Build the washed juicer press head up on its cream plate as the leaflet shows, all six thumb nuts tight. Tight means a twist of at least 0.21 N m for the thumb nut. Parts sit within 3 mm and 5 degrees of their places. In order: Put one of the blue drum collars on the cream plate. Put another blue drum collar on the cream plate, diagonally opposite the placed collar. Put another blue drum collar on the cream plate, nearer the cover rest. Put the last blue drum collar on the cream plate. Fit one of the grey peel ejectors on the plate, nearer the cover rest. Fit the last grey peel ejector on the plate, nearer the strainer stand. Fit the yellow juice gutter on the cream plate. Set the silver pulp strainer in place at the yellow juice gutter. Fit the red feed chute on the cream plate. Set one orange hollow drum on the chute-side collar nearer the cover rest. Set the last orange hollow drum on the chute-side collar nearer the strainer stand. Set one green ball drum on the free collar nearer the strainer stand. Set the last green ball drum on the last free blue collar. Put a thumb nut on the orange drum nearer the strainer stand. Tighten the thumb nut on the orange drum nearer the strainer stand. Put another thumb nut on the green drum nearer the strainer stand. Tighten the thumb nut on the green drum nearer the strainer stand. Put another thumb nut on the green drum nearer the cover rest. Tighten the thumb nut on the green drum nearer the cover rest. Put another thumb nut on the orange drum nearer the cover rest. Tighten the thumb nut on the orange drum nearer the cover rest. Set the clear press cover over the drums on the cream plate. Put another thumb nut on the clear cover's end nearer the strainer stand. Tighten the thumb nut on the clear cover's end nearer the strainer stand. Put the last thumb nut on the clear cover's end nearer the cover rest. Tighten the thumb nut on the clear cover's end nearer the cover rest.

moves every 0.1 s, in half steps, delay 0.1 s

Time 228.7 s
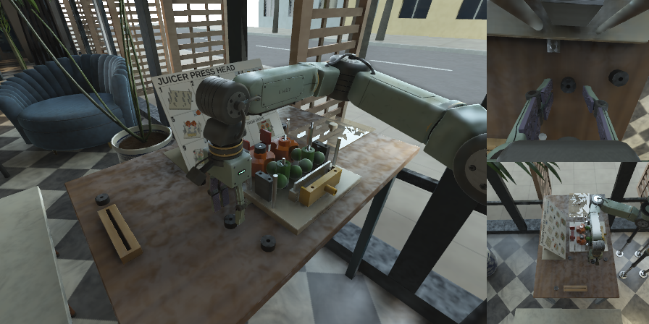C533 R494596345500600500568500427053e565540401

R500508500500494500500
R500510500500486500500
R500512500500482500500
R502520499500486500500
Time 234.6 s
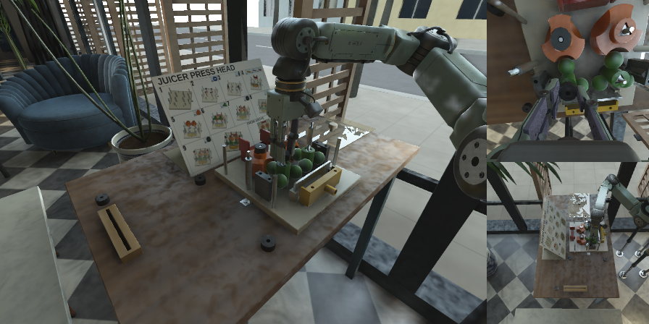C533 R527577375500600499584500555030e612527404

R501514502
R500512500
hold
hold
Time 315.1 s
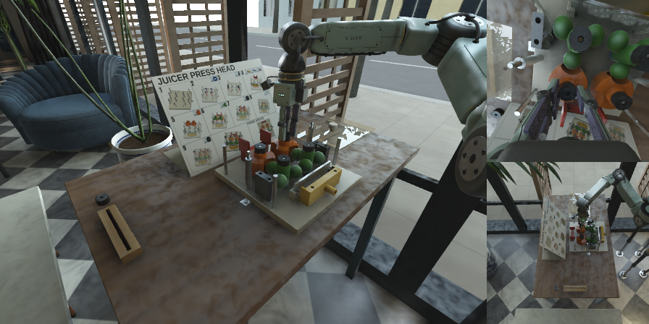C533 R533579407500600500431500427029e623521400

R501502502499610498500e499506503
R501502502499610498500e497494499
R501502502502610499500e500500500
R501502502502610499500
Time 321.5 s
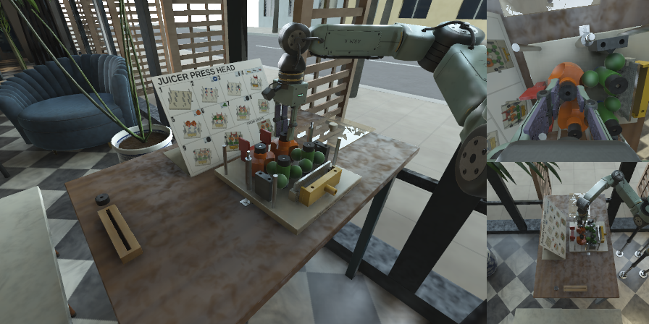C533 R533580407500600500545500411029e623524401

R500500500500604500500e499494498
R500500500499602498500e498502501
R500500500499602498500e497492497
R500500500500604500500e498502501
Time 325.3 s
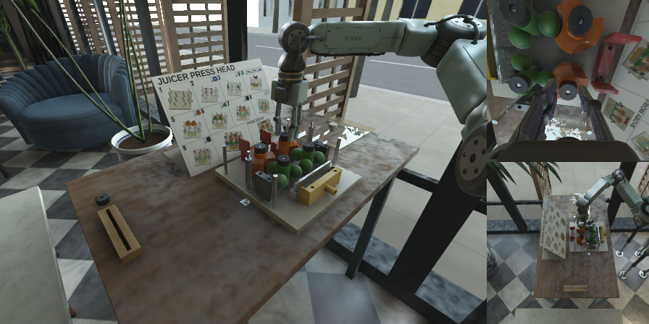C533 R533579407500600500418500557039e623522400

R500500500500394500500
R500500500500392500500
R500500500500390500500
R500500500499394498500e493532510
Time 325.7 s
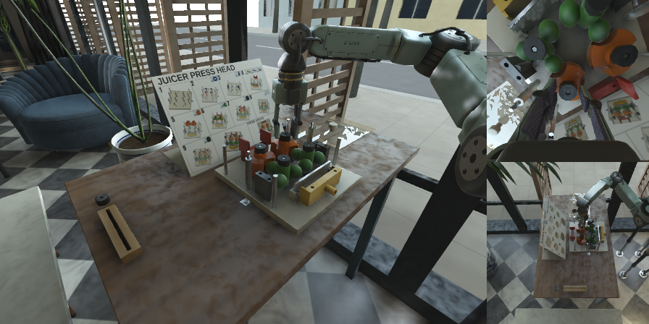C533 R533579407500600500402500480039e623528402

R500500500500392500500
R500500500500394500500e502498499
R500500500500392500500
R500498500500390500500
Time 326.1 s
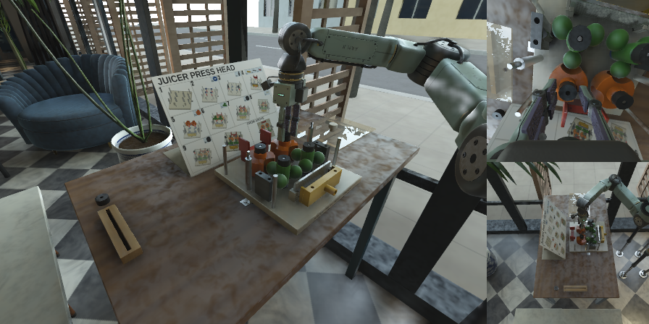C533 R533580407500600500446500416039e622533403

R500502500500394500500e499494498
R500500500500392500500e503486497
R500498500500394500500
R500500500498394501500e496506502
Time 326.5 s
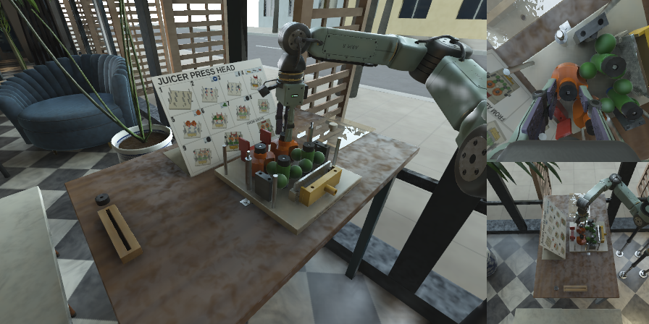C533 R533579407500600500526500403039e622532403

R500502500500394500500e501492497
R500500500500394500500
R500500500500392500500e497512503
R500500500500392500500e499490498
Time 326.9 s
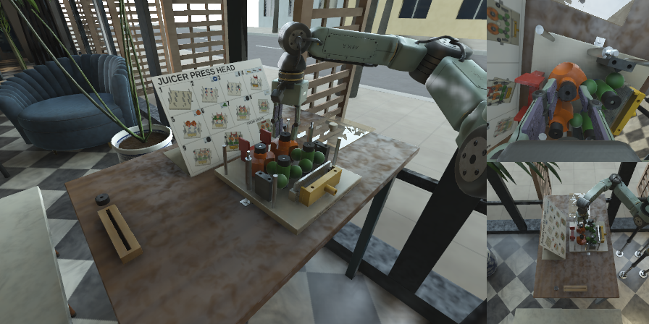C533 R533579407500600500587500451039e622533404

R500500500500392500500
R500500500500392500500
R500502500500406500500e498504501
R500502500500434500500e504476494
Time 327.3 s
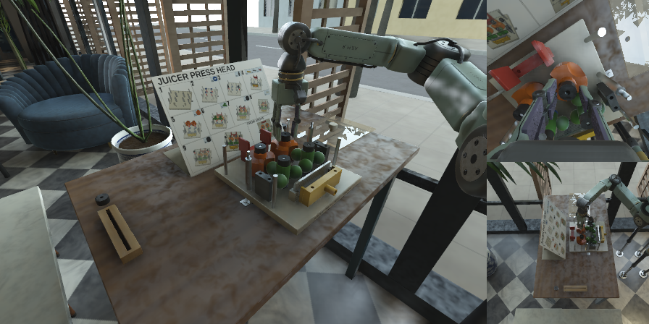C533 R533580407500600500596500529039e622534404

R500500500500464500500
R500500500500486500500
hold
hold
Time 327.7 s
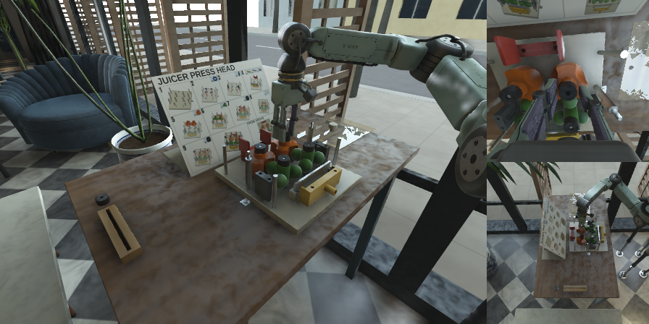C533 R533580407500600500581500559039e622532403

R500500500500500500481
R500500500
hold
hold
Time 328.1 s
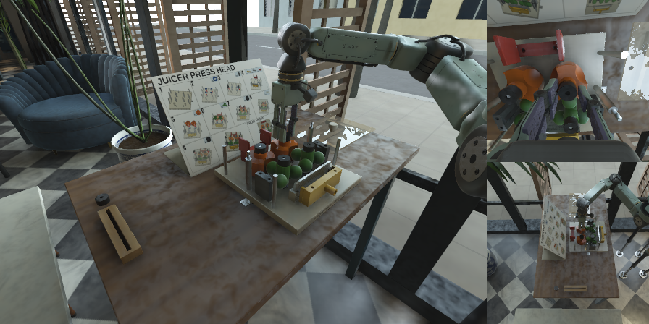C533 R533580407500600500581500559033e622532403

hold
hold
hold
hold
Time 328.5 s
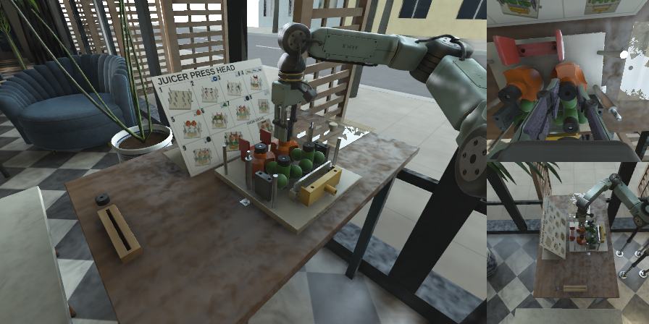C533 R533580408500600500581500559029e622532403

R500500500500510500500
R500500500500524500500
R499500498500550500500
R499500498500582500500
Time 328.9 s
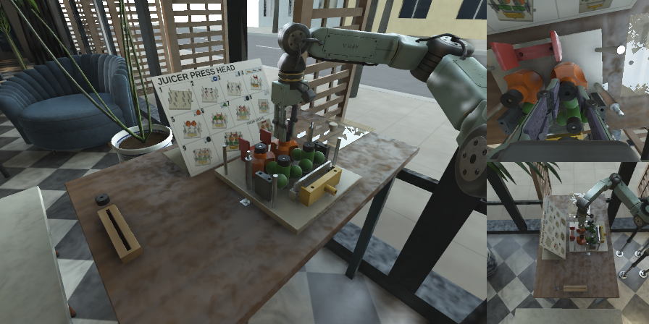C533 R533580408500600500588500548029e622531403

R500500500500602500500
R500500500500606500500
R500500500500608500500
R500500500500608500500e500460487
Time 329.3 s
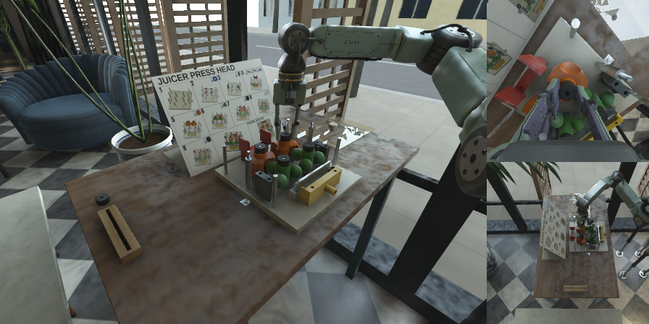C533 R533580407500600500597500475029e623526402

R498498501500608500500e500472491
R498498501500610500500e499496498
R498498501500608500500
R500498500500608500500e499506503
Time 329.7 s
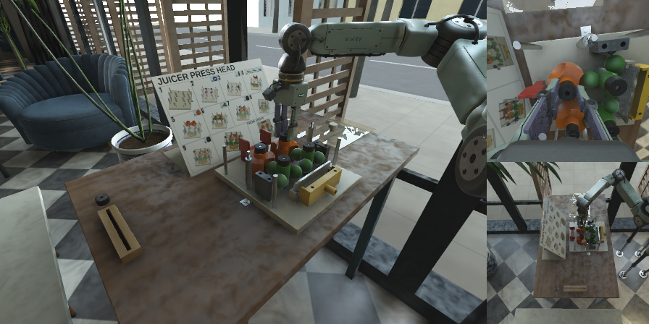C533 R533580407500600500549500413029e623521400

R501498502502610499500
R501498502502606499500e497496499
R501498502500608500500e498504501
R501498502500610500500e497496499
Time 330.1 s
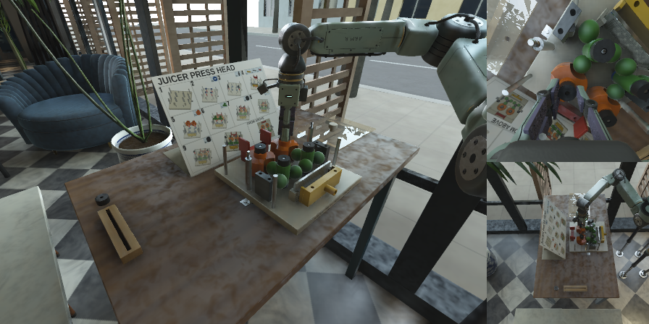C533 R533580407500600500470500405029e623521400

R501498502501610497500e497506503
R501498502499608498500
R501498502500608500500e498492496
R503498501502610499500e500500500
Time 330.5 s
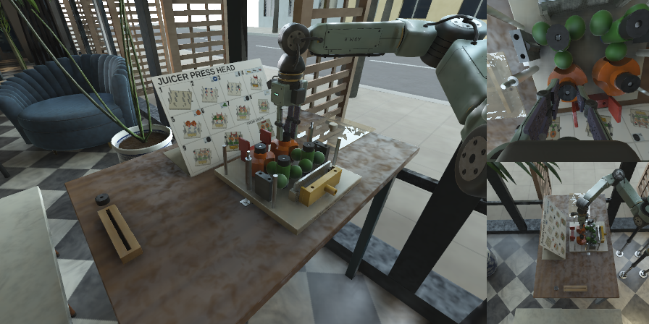C533 R533580407500600499410500457029e623521400

R503498501502608499500
R503498501501610497500e498500501
R502498499499606498500
R502498499499610498500e497496499
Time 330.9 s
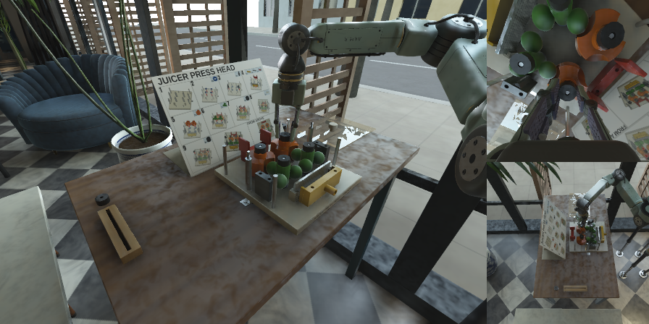C533 R533580407500600500406500535029e623521400

R502498499499610498500e499504503
R502498499499606498500
R502498499499594498500
R502498499499564498500
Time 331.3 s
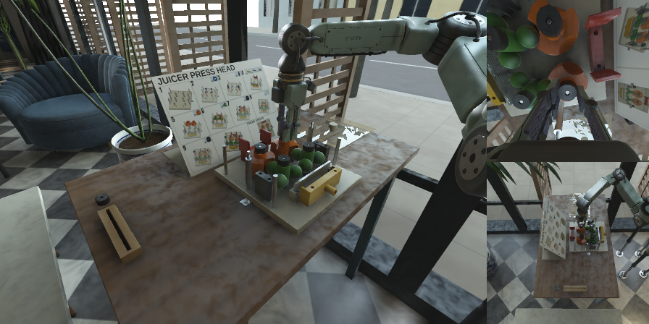C533 R533580408500600500461500592029e623519399

R502498499499536498500e498492496
hold
hold
hold
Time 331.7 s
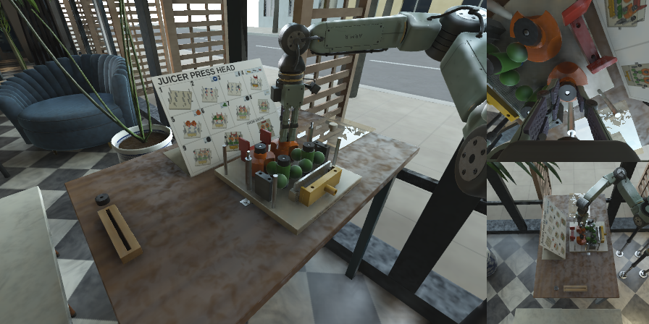C533 R533580408500600500483500599029e623517398

R502498499499500498510
hold
R499498498
hold
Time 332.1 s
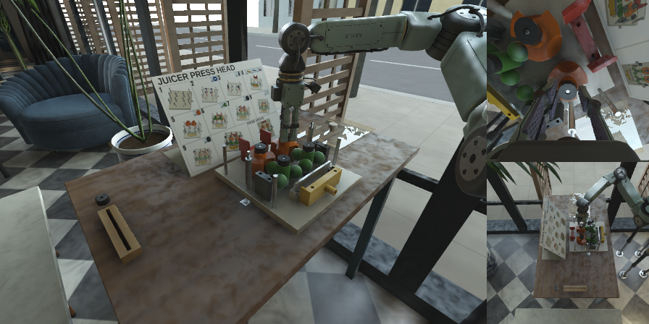C533 R533580407500600500484500599039e623517398

R500500500500490500500
R500500500500476500500
R500500500500450500500
R500500500500418500500
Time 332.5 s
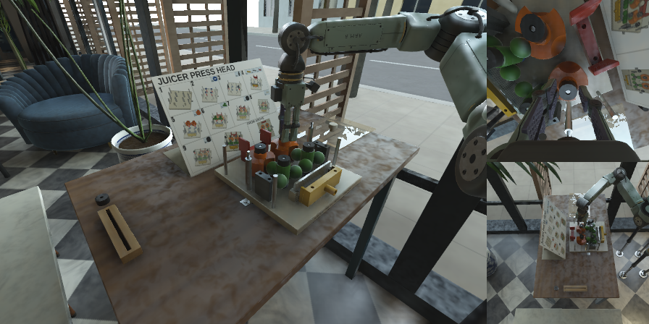C533 R533580407501600500470500596039e623517398

R500500500498400501500
R500500500498394501500
R500502500500394500500e501538513
R500502500500394500500
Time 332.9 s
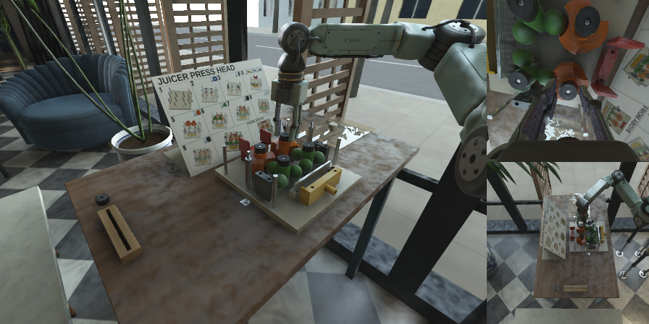C533 R533580407500600499414501550039e623523401

R500500500500394500500
R498500501500392500500
R500500500500394500500
R500500500500392500500
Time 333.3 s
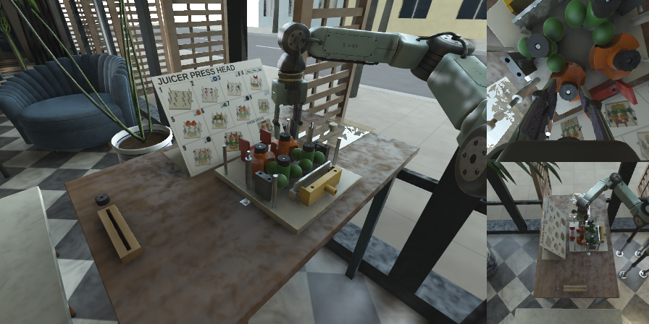C533 R533580407500600500404500473039e622530403

R500500500500392500500e501508502
R499500498500392500500e502498499
R500500500500392500500
R500500500498392501500e503506501
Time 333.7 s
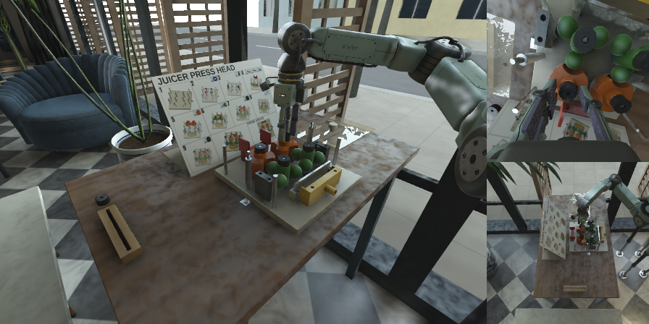C533 R533580407500600500454500411039e622533404

R500500500498394501500e501490497
R500500500500392500500
R500500500500392500500
R500500500500392500500e504494498
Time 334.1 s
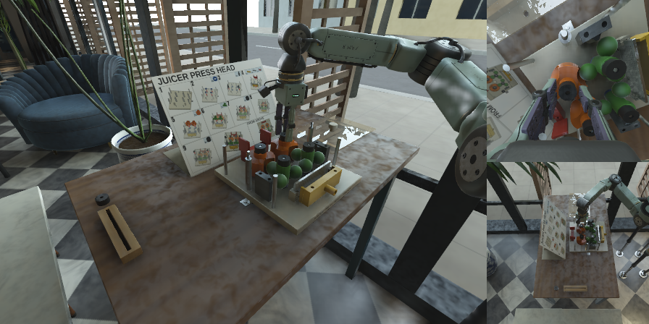C533 R533580407500600500532500405039e622533404

R500500500500394500500
R500498500500392500500
R500502500498390501500e504496498
R501502502500394500500e503486497
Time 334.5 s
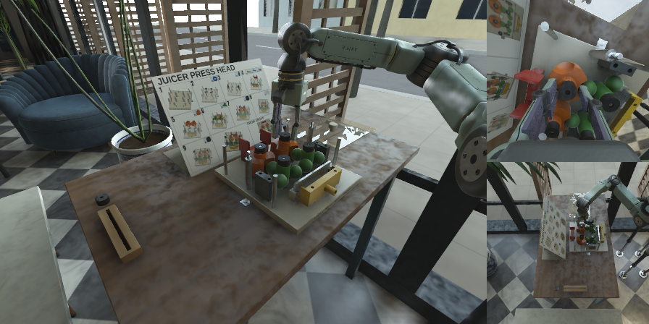C533 R533580407500600499590500457039e622535404

R502498499500408500500
R499500498500434500500
R498502501500464500500
R500502500500486500500
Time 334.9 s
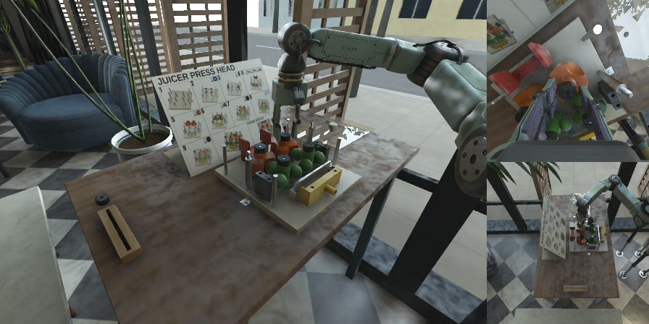C533 R533580407500600500599500516039e622534404

hold
hold
R500500500500500500481
hold
hold
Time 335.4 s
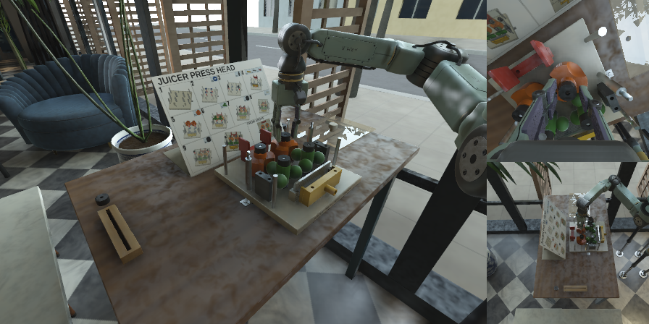C533 R533580407500600499598500519039e622535404

hold
hold
hold
hold
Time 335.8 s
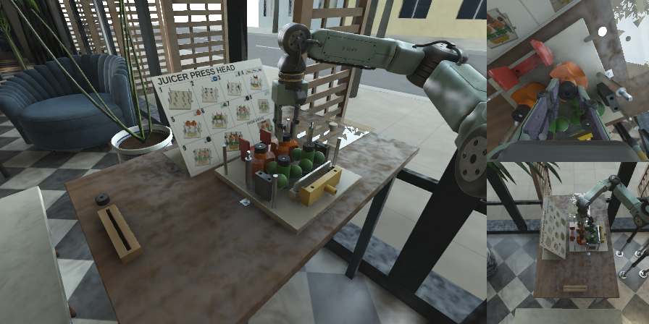C533 R533580407500600499598500519030e622535404

hold
R498500501500510500500
R498500501500526500500
R498500501500552500500
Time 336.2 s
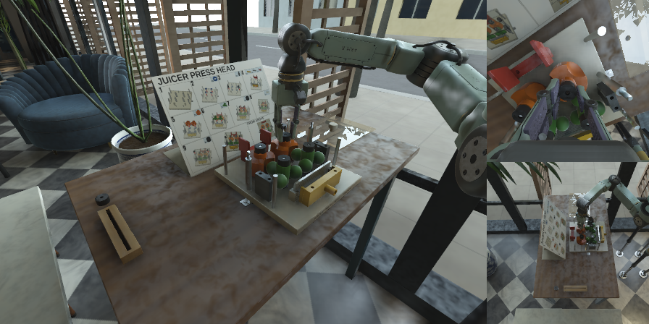C533 R533580407500600499599500516029e622535404

R498500501500582500500
R498500501500604500500
R499500503502612499500
R501500502502612499500
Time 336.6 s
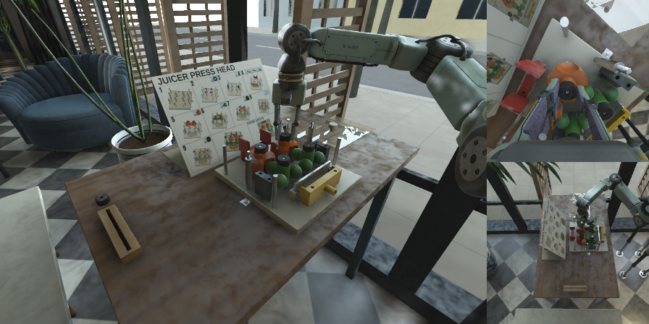C533 R533580407500600499592500462029e623531403

R501500502500614500500
R501500502500612500500
R501500502502614499500
R501498502501612497500e498470490
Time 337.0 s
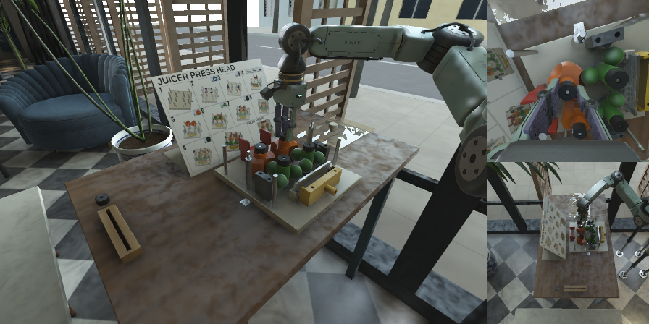C533 R533580407499600499534500406029e623524401

R501498502501614497500e498488496
R503498501502612499500
R503498501502612499500e501504502
R503498501502610499500
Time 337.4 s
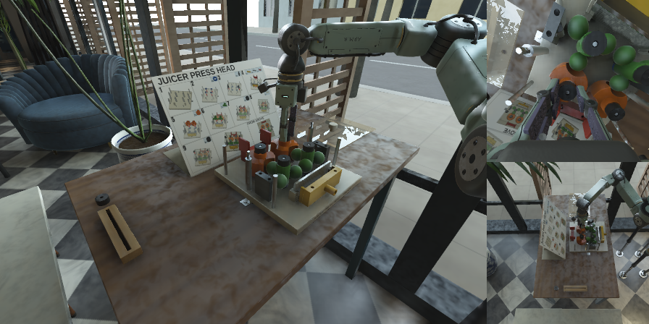C533 R533580407500600500452500412029e623520399

R503498501499612498500e499506503
R503498501499612498500e498502501
R502498499499610498500e500498500
R502498499502612499500e500500500
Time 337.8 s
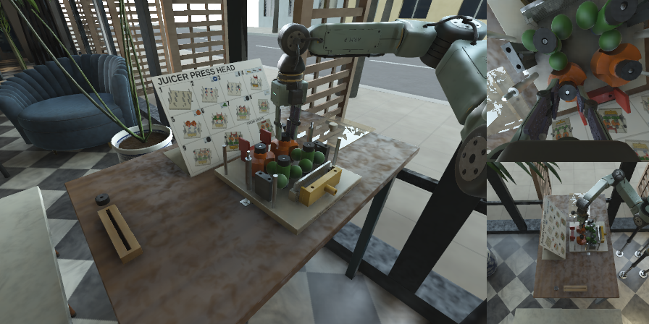C533 R533580407500600500403500477029e623521400

R502498499502612499500
R502498499500598500500e501494497
R500500496498566501500e498514505
R499500498498540501500
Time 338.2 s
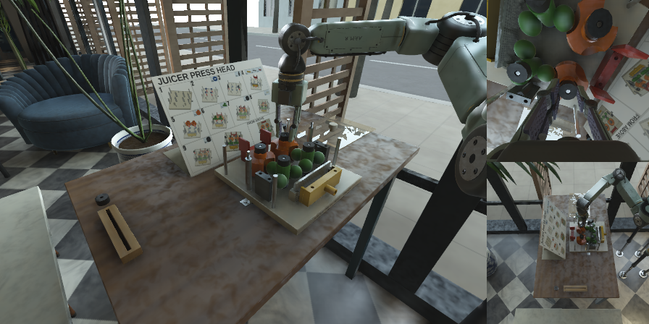C533 R533580408500600500414500551029e623520400

R499500498498520501500e499506503
hold
hold
hold
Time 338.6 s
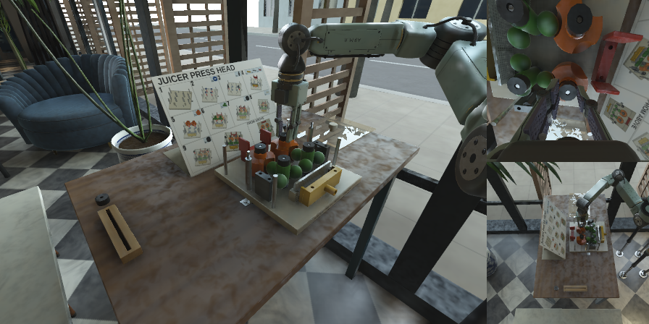C533 R533580407500600500425500566030e623522400

R502500499500516500500
R502500499500530500500
R502500499499536498500
R502500499499536498500
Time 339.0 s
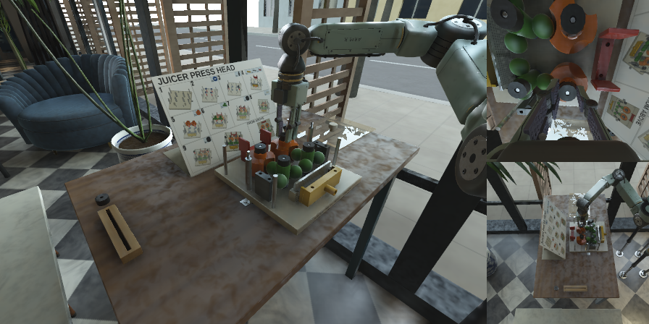C533 R533580407500600500432500573030e623521400

R502500499499524498500
hold
hold
R502500499500502500515
